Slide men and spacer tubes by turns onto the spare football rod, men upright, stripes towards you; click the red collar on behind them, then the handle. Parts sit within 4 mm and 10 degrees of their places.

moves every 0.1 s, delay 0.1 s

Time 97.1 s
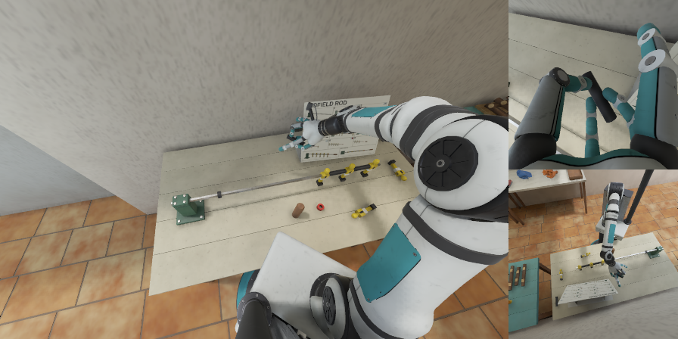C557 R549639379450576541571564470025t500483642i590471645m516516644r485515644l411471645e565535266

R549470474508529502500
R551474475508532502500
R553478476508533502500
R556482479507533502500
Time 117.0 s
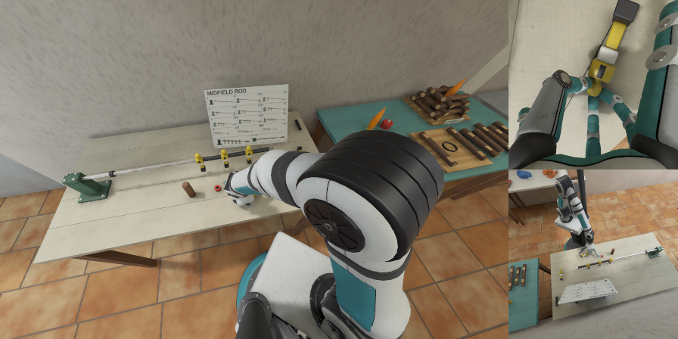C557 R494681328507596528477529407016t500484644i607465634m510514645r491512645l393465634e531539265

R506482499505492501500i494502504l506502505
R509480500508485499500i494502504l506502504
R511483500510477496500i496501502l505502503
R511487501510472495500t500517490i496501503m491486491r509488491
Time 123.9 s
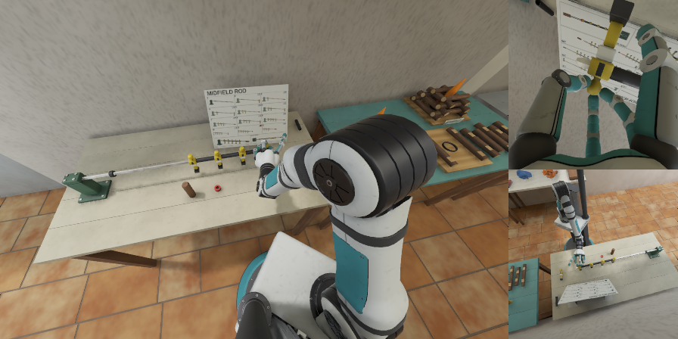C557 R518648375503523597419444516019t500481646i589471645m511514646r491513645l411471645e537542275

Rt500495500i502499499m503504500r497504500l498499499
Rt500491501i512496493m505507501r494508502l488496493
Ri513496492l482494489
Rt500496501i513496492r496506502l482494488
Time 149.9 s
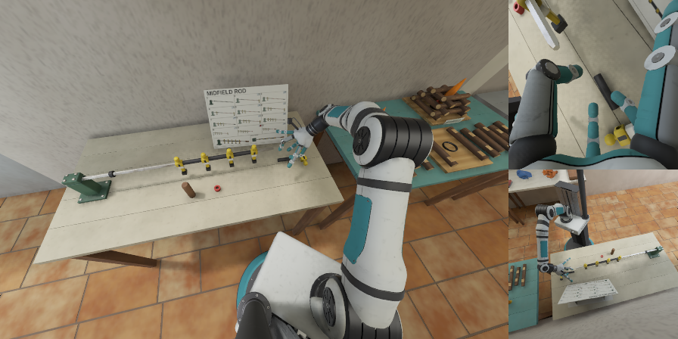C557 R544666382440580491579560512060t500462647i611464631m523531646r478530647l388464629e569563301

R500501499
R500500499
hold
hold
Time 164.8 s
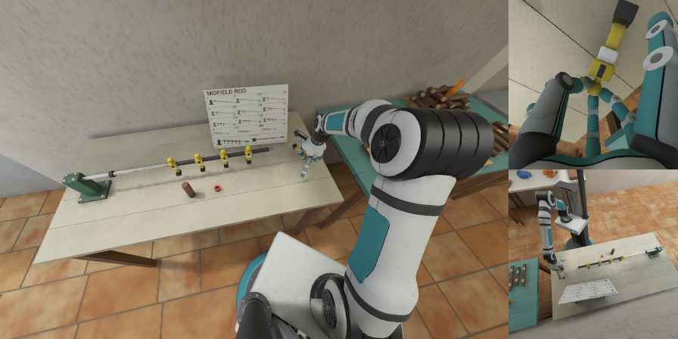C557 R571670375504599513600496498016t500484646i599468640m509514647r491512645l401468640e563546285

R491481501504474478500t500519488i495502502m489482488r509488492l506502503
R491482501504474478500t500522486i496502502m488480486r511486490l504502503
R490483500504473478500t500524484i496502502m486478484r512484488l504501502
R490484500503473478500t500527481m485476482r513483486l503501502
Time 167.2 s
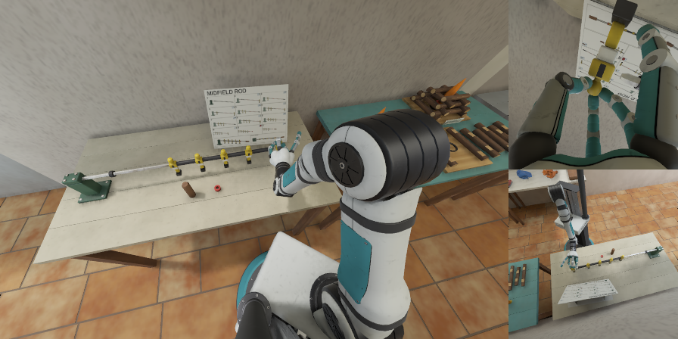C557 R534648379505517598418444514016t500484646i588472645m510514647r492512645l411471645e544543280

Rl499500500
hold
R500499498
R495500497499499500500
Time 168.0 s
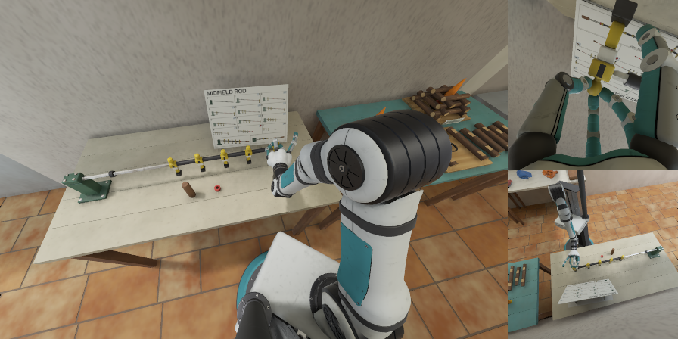C557 R530648378502519598418444513016t500484646i588471645m510514647r492512646l411471645e543543278

R476499494
R475499494
R478499494
R487499496
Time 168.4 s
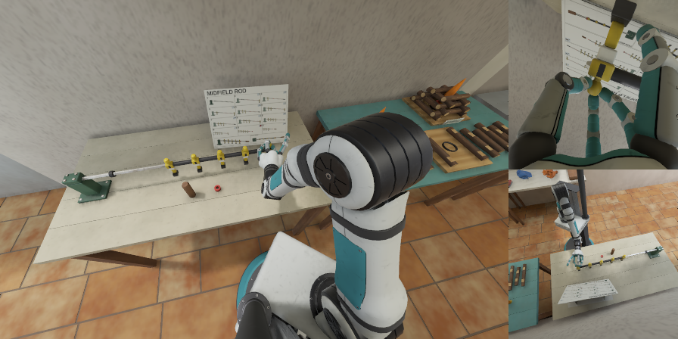C557 R521648376502519598418444513016t500484646i588471645m510514647r492512646l411471645e538543277

hold
R500499499
Rt501519489m489480487r508489493
Rt501514492m492485491r506492495
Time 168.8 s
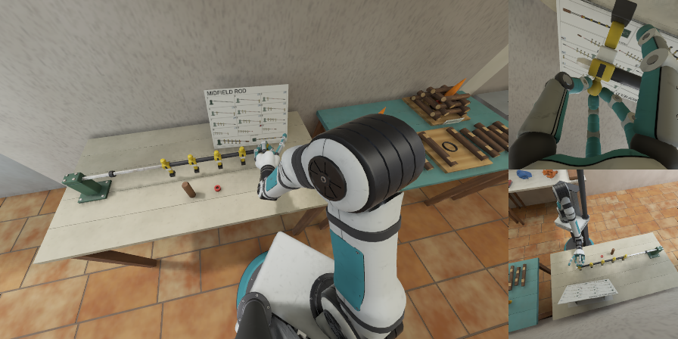C557 R518648375502519598418444513016t500484646i588471645m510514647r492512646l411471645e536543277

Rt500505497m497495497r502497498
Rt500500499m500501500r500501500
Rt500500499r500501500
Rt500500499m501501500r500501500
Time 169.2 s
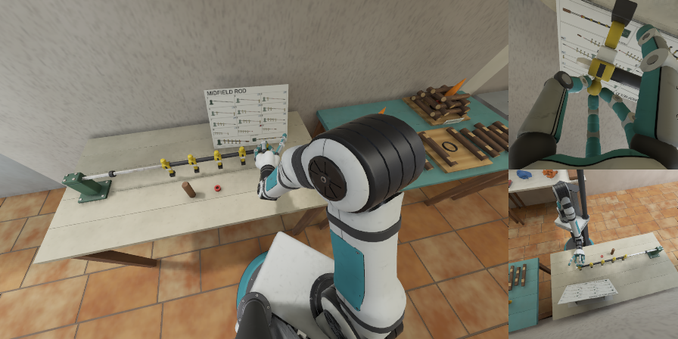C557 R518648375502519598418444513019t500482647i588471645m511515648r491513646l411471645e536543277

Rt500499500
Rt500498500i502499499m502502500r498503500l498499499
Rt500493500i509497495m505505499r495506500l491497495
Rt500490500i513496493m506507499r493509500l485495491
Rt500493500i517494490m504506499l484495490
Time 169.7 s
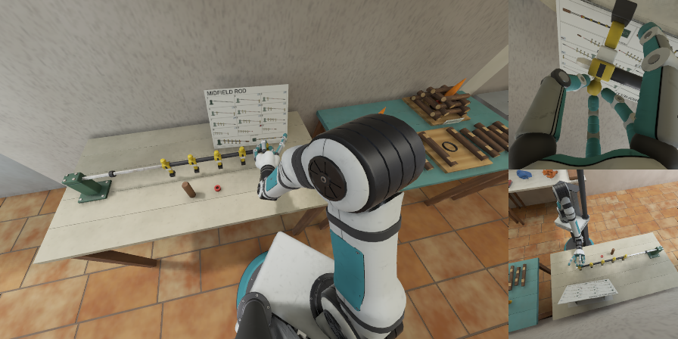C557 R518648375502519598418444513025t500479646i590471644m512517647r489516646l409471644e536543277

Ri514495490l485495490
Ri511496492l490497492
R500498498499500499500l494498494
R498497492497499496500i505499495l496499497
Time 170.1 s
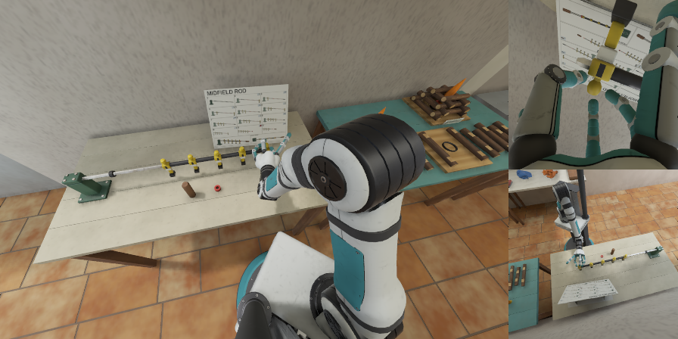C557 R518648375502519598418444513040t500472646i608465634m516523646r484523646l390465632e536543277

R495495485494497491500i504499496l498499498
R492494482490496484500
R489495482486494478500t500498500m501502500r499501500
R485496481485490474500t500494500m504504500r497504500
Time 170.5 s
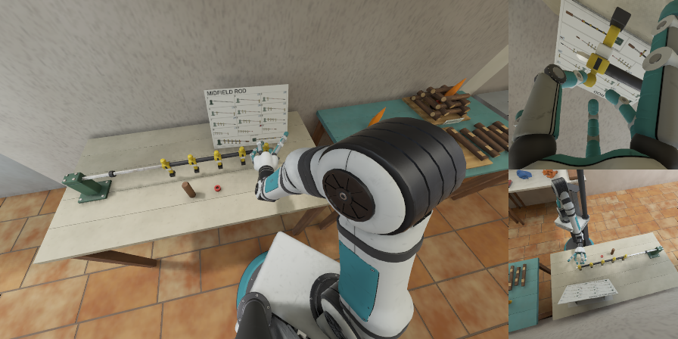C557 R515647369502530595409461514040t500472646i609465633m516523646r483523646l388464630e538539270

R482497480485487473500t500491500m505507500r495507500
R479499479486485473500t500489500m507509500r493509500l499500500
R476500479488483474500t500489500m507510500r493510500
R473501479490481474500t500489500m507510500r493510500
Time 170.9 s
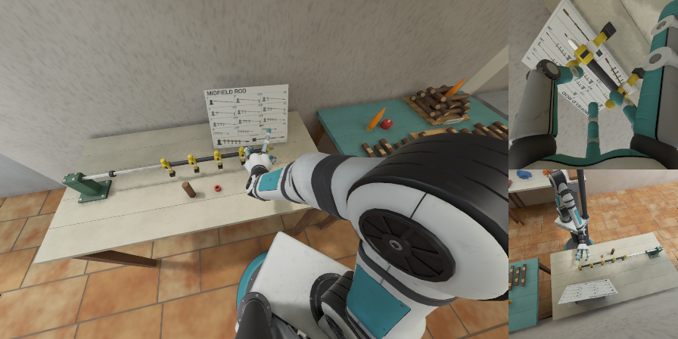C557 R507647361500549587400501499059t500462647i609465633m522530646r478530646l387463629e541534259

R471502480492480473500
R470504481494479473500m503504500
R469505482495479474500
R469506483496479474500
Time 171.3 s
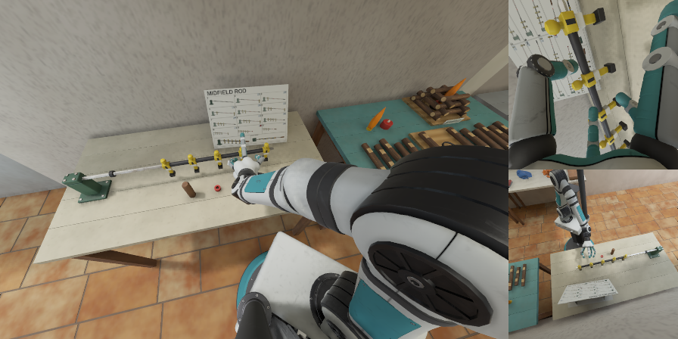C557 R494649353496559581413537469078t500453647i609465633m528538647r472538646l387464629e540533254

R468508483497479473500
R468509485497479473500
R468509487497479473500
R468510489496479473500
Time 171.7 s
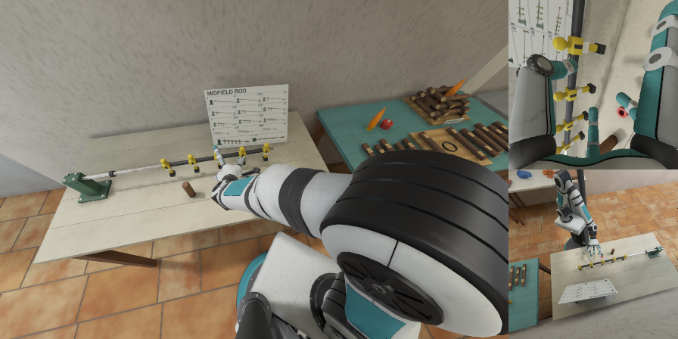C557 R480653346497564577446564444079t500453647i609465633m528539647r472539646l387464629e534535255

R468512490496479474500
R468514492495480477500
R470517493495483481500
R476518497496489489500
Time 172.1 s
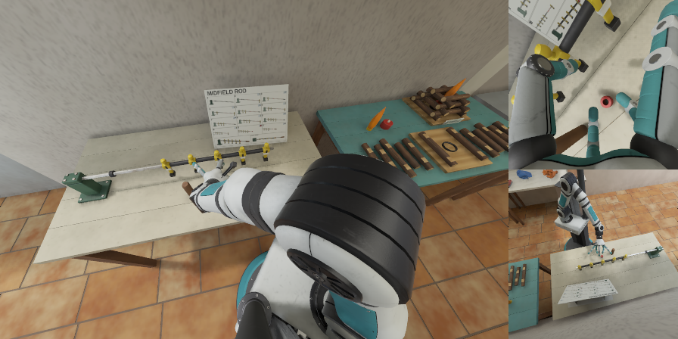C557 R468658342499569572486572432079t500453647i609465633m528539647r472539646l387464629e524539257

R484518500498495495500
R493511501499498499500
hold
hold
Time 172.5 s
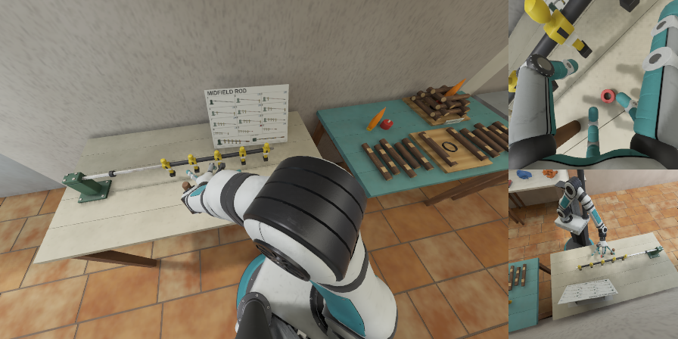C557 R460665342500572570501570428079t500453647i609465633m528539647r472539646l387464629e517544260

hold
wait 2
R502500501
hold
hold
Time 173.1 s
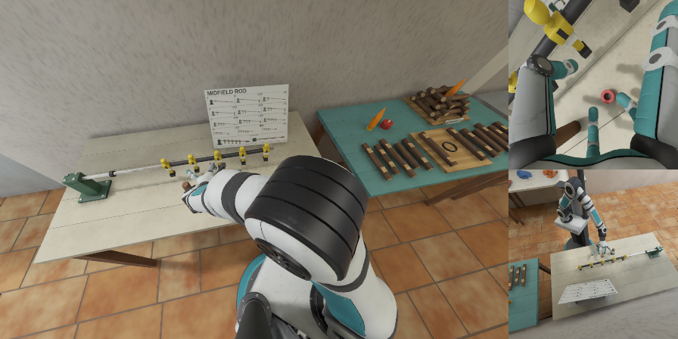C557 R460665342499572569501569428079t500453647i609465633m528539647r472539646l387464629e517544260

hold
R500511502
R500522506
R500526507
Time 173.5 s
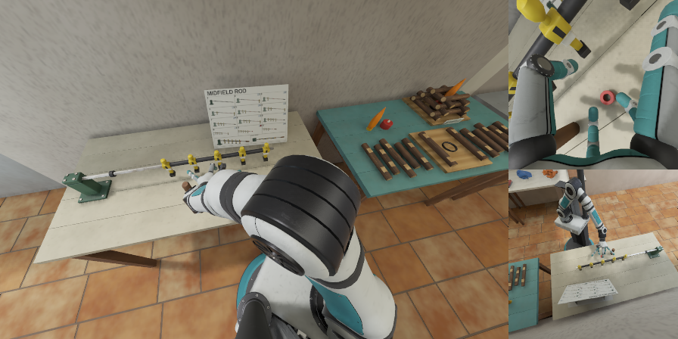C557 R460669343499572569501569428079t500453647i609465633m528539647r472539646l387464629e516545262

R500520505
R501511502
hold
hold
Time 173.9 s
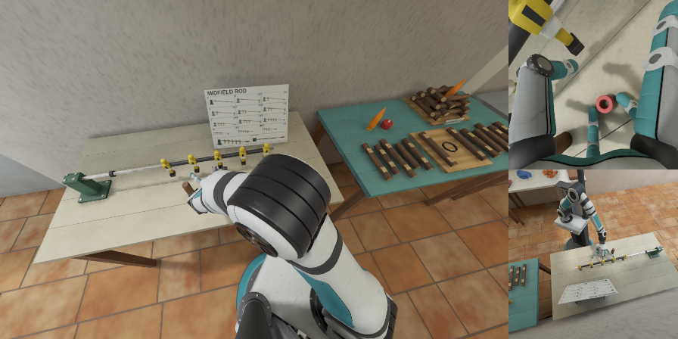C557 R460676345499572569501569428079t500453647i609465633m528539647r472539646l387464629e512550265

R501500499t500502500m499499500r501499500
R501501498t500505500m497496500r503496500
R501502497t500508500m495493500r505493500
R501502497t500510500m494491500r506491500
Rt500511500m493490500r506491500
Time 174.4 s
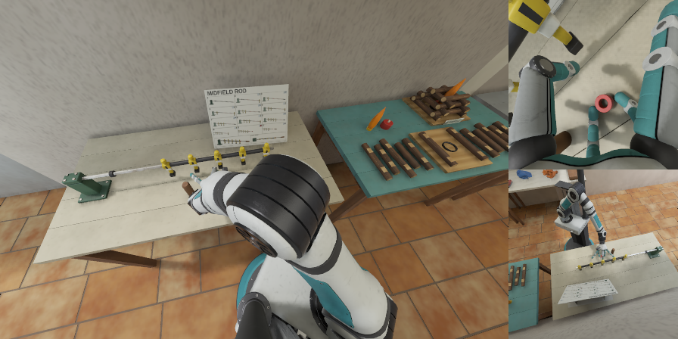C557 R460676344499572569501569428074t500456647i609465633m527537647r474537646l387464629e511550265

Rt500512500m493490500r507491500
Rt500503500m499499500r501499500
Rt500500499i503499497m499500499r501500499l502500502
Rt500501497i500500499m497499497r503498497l505501504
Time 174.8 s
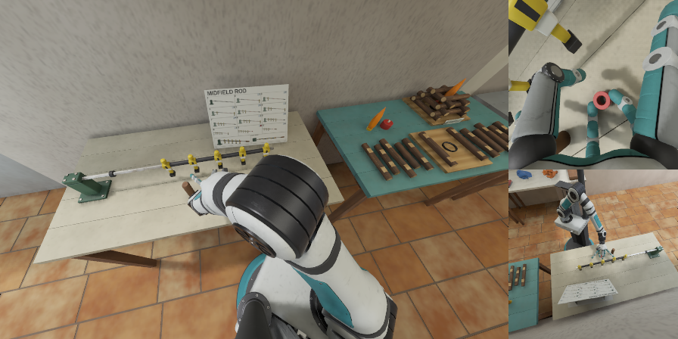C557 R460677344499572569501569428049t500470647i609465633m521526647r479527647l387464629e511550265

Rt500506496i497501502m495495496r505495497l506502505
Ri495502504m495495497l506502505
Rt500506498i496501503m494495498r506495498l506502505
Rt500503500i498501501l506502505
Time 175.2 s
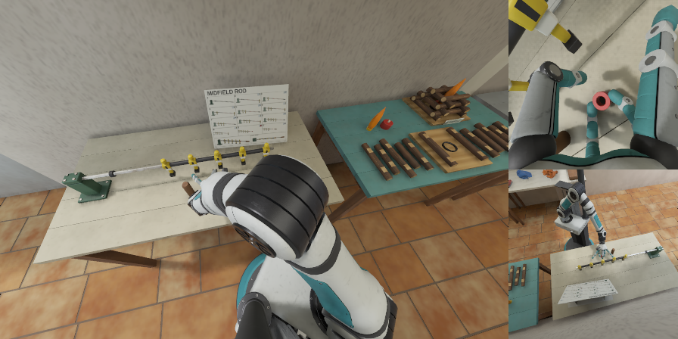C557 R460677344499572569501569428046t500472643i604466637m521525645r479526645l392465633e511550265

R501498499t500502500l506502505
R502487499501500501500i501500499l506502504
R503474498502500503500r505498499l505502503
R509460498503501505500i503499498l502501502
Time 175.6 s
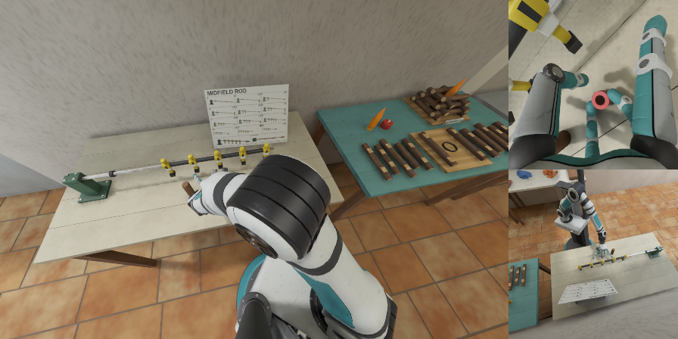C557 R461675344499572570500570428041t500476643i597469642m520522644r479523645l399467639e512549265

R516451499504502506500l504501502
R527448503503503509500l504501502
R536451507500504513500l503501502
R544460511495506519500l503501502
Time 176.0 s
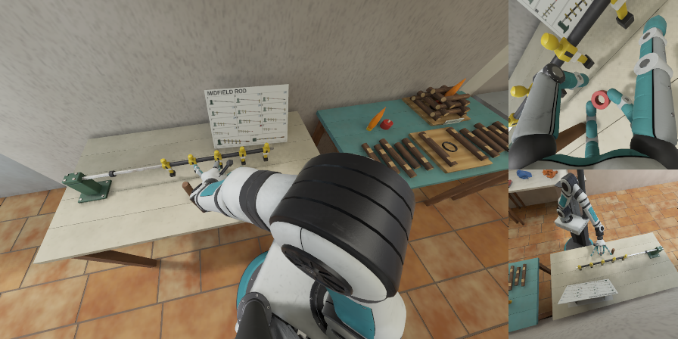C557 R467656344494568573492573432040t500476643i597469642m520522644r479523645l404469642e526538257

R546469513490506525500l503501501
R547478514488506527500l501500500
R546484515488507526500l501500500
R544490516489508523500l503501501
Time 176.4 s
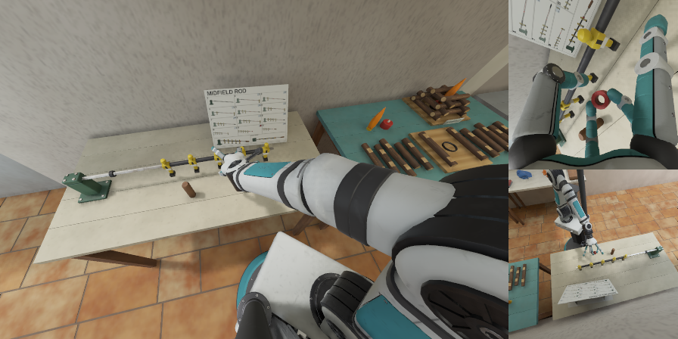C557 R485642349476571566464556426040t500476643i598469642m520522644r479523645l408470644e547530247

R544493517489508521500
R546496519488508521500
R548500522487509521500
R550504525486510521500
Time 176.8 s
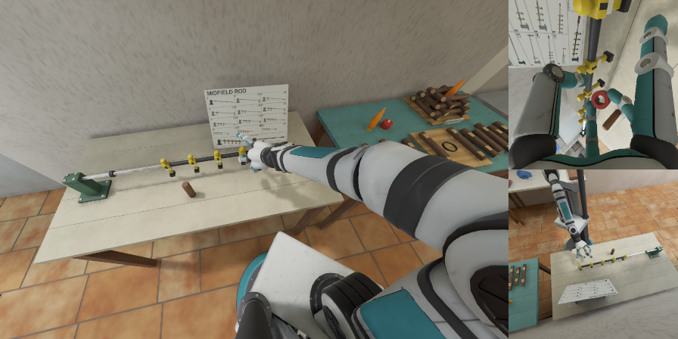C557 R501639355461571559443532424040t500476643i598469642m520522644r479523645l410471645e554529246

R552507528485509521500
R553511531483509522500
R552515533482508522500
R545520532482505521500
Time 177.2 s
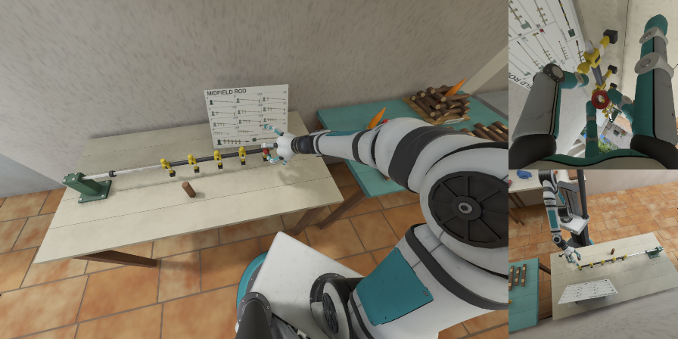C557 R524642368444568548428489432040t500476643i598469642m520522644r479523645l411471645e559533261

R536523530483503520500
R523525524484500516500
R511525518486498513500
R499523511490497508500
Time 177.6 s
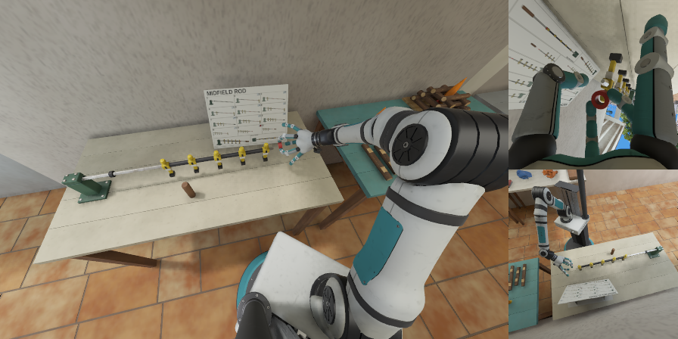C557 R539652380428560534433452443040t500476643i598469642m520522644r479523645l411471645e569546284

R492519506495497504500
R492510501498498502500
hold
hold
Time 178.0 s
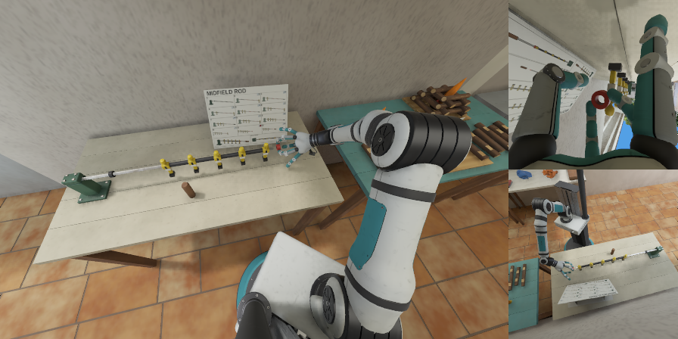C557 R537660383422557525440441446040t500476643i598469642m520522644r479523645l411471645e572555294

hold
hold
R500499499
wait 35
R496499497498499503500
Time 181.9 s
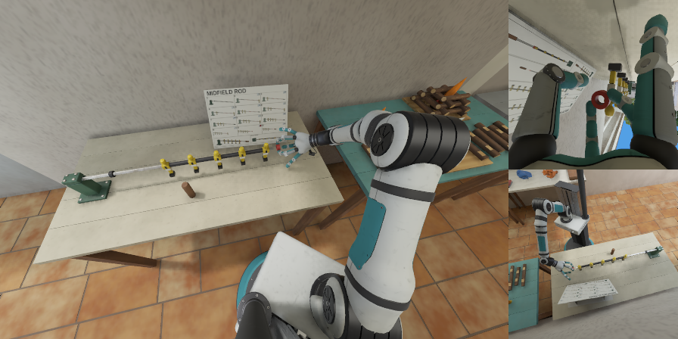C557 R537660384421557525440441446040t500476643i598469642m520522644r479523645l411471645e572555294

R492500496497498506500
R490501496497497506500
R491501496497498505500
R491500496
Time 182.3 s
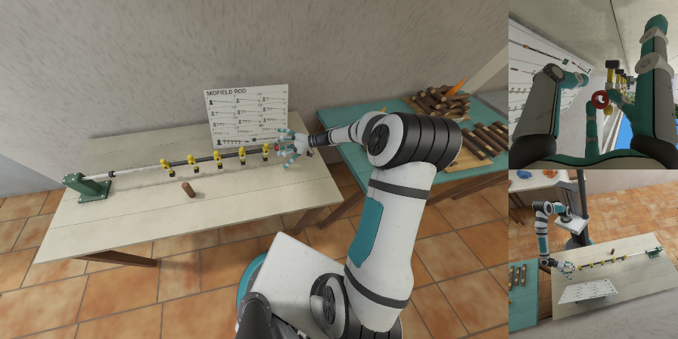C557 R534660383418553521445435447040t500476643i598469642m520522644r479523645l411471645e572557296

R490499496
R485499495
R480499495
R479499494m495499499
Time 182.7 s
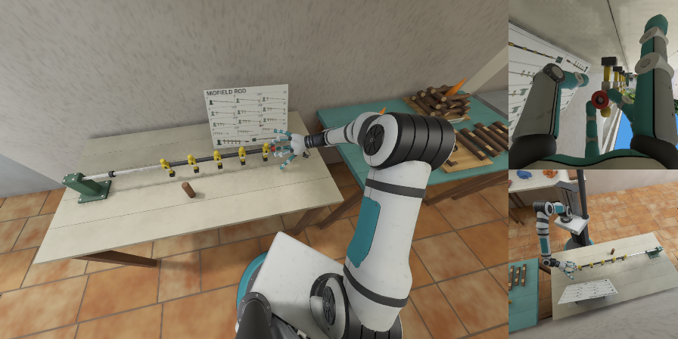C557 R529660381416551519447433447040t500476643i598469642m520522644r479522645l411471645e570557297

R481499495
R489499496
R496499498
hold
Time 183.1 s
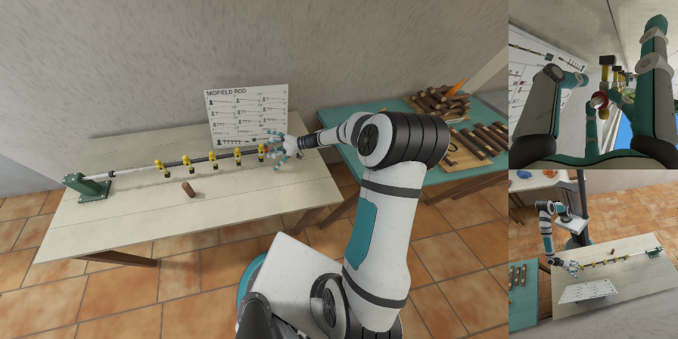C557 R522660380416551519447433447040t500476643i598469642m520521644r479522645l411471645e566556296

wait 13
Rt500499501i504498497m496500500r504500500l498499499
Rt500492503m500506501r501505501l490497494
Rt500484504i509497493m504511502r497510502l482494489
Rt500483503i514496489m505513502r495512502l483495489
Rt500488501i513496489m505512501r496511501l488496492
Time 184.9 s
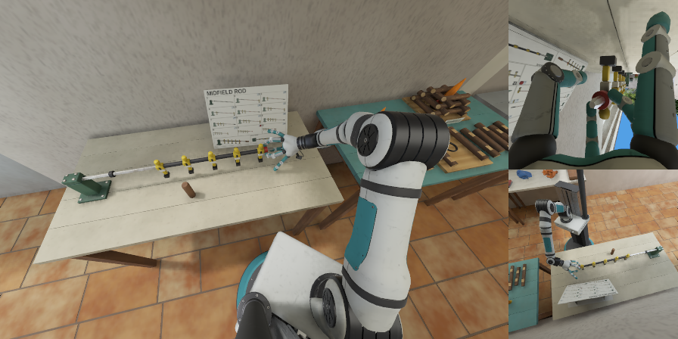C557 R522660380416551519447433447045t500472644i599468640m521523645r478524646l406469642e566556296

Rm503506500l491497493
Rt500498500r499502500
hold
R503495496503500501500i503499497
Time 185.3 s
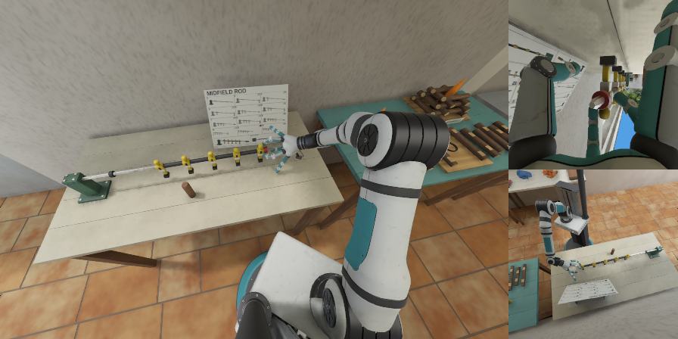C557 R522660380416551519447433447071t500457646i610464632m525536646r474536647l388464630e566556296

R508489491506499501500
R513484485510499502500t500503500i502499498m499497500r503497500
R515483482515500502500t500505500m498496500r504496500
R516485482517500503500t500505500r504496500
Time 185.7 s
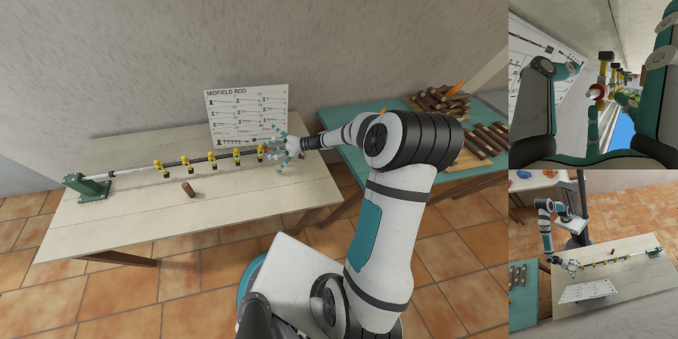C557 R524658378416549522448436443071t500457647i611464631m525536646r474535647l388464630e568553293

R515487484517500503500t500505500m497497500r503496500
R513491486517500502500m497497500
R507493487518500501500t500503499m499499500r502497499
R498496489514501501500t500509497i499500501m496494498r505493497l501500501
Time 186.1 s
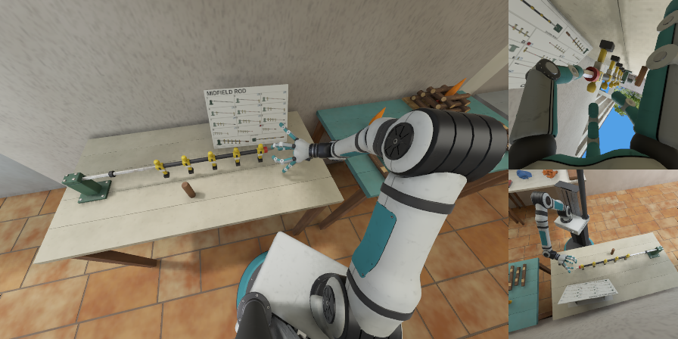C557 R531651371414538534450452428059t500463646i612464630m522531646r478530647l388464630e571548287

R487498492507501501500t500500501i501500499m499499500r500499500l499500499
R482499494t500502500m498497500r502497500l500500499
R484499496t500495501m501501501r498503501l498500498
R487500499i502499498l497499497
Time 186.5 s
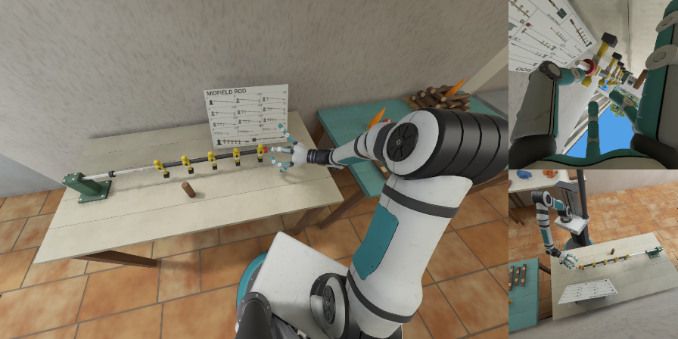C557 R528650368414532540450462422051t500467646i611464631m520528645r481527646l389464631e569547286

R488502500t500498501
R491502501t500499501
Ri501500499
hold
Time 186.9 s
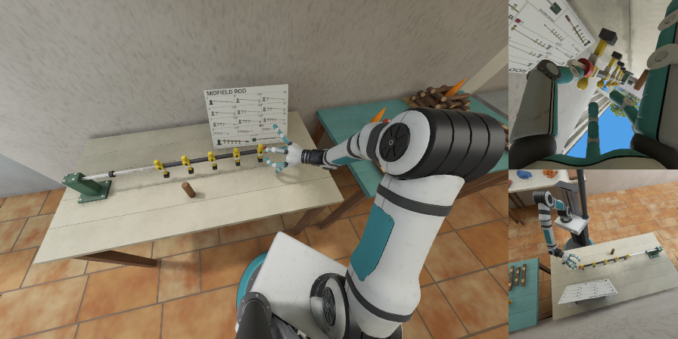C557 R522651368414532540450461423055t500464646i612463630m521529646r479529646l389464631e567547286

Rt500499500
Ri502500498
R497499498t500499500
R493499497
R489499496i503499497
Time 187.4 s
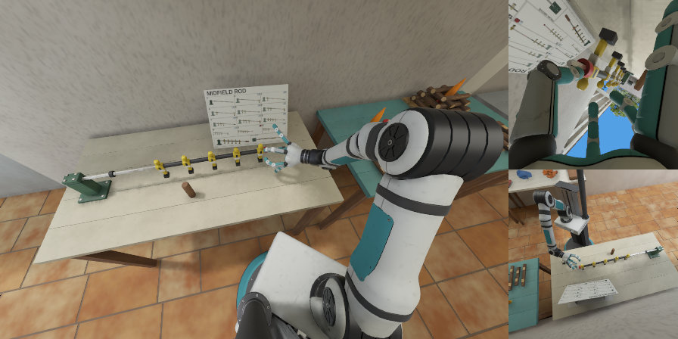C557 R522651368414532540450461423055t500465646i611464631m521529646r479529646l388464630e567547286

R488499496t500499500
R485499496
R482499495i502499498
R476499494
